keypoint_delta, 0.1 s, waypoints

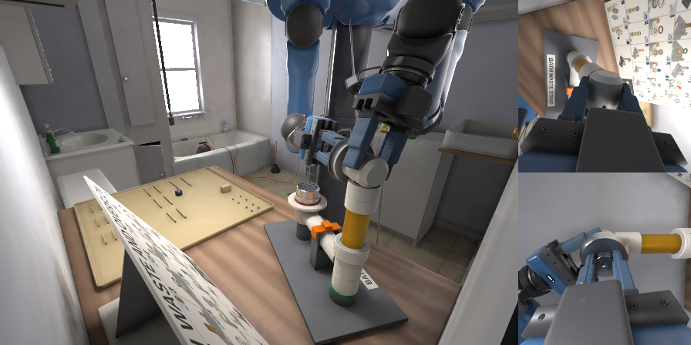R 145 142 405, 24 0 -97, -17 98 -4, 26. L 162 137 344, -35 90 -27, -89 -41 -22, 46. Base. Camera 1268, 0 39 92, 100 1 0

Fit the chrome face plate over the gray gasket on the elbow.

R502500492493527499502475502 L499501507507503503489496498 B500500500
